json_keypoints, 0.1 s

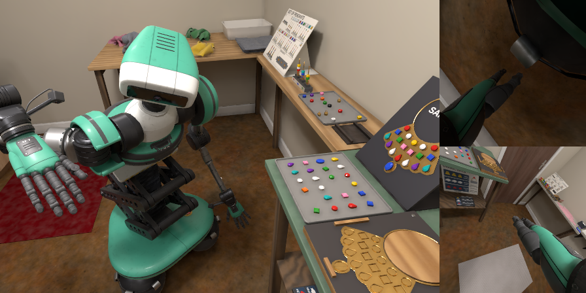R 343 -378 920, 0 1 -100, 100 0 0, 30, tips 55 104 74, 27 143 97, 5 153 102, -18 145 97, -40 123 85. L 154 408 126, -51 61 -60, -69 13 72, 50, tips 70 -87 87, 35 -146 93, 6 -157 97, -23 -148 93, -49 -124 82. Base. Camera 941 -472 1334, -59 59 -55, 73 68 -4
{"right": {"points": [343.3, -379.0, 1040.0, 318.0, -377.9, 920.1, 367.5, -377.8, 919.9], "thumb": [55.2, 103.7, 74.4], "index": [26.6, 143.1, 97.2], "middle": [4.5, 153.4, 102.2], "ring": [-17.6, 144.7, 97.4], "little": [-39.8, 122.6, 85.4]}, "left": {"points": [215.2, 334.4, 198.5, 129.8, 412.2, 150.8, 177.6, 402.9, 101.0], "thumb": [69.8, -87.1, 86.6], "index": [34.5, -146.0, 92.8], "middle": [5.9, -157.3, 97.4], "ring": [-22.7, -148.0, 93.4], "little": [-49.0, -123.5, 82.1]}, "base": [0.0, 0.0, 0.000]}

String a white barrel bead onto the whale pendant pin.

{"right": {"points": [342.8, -377.8, 1040.6, 317.7, -376.8, 920.7, 367.1, -376.8, 920.5], "thumb": [55.2, 103.6, 74.4], "index": [26.7, 143.2, 97.1], "middle": [4.5, 153.4, 101.3], "ring": [-17.8, 144.4, 97.8], "little": [-39.9, 122.6, 85.3]}, "left": {"points": [215.1, 334.6, 198.1, 129.7, 412.3, 150.3, 177.5, 403.0, 100.5], "thumb": [69.8, -87.0, 86.4], "index": [34.0, -145.9, 93.5], "middle": [6.0, -157.5, 97.7], "ring": [-22.8, -148.0, 93.5], "little": [-49.3, -124.4, 81.4]}, "base": [-6.4, 11.8, 0.020]}
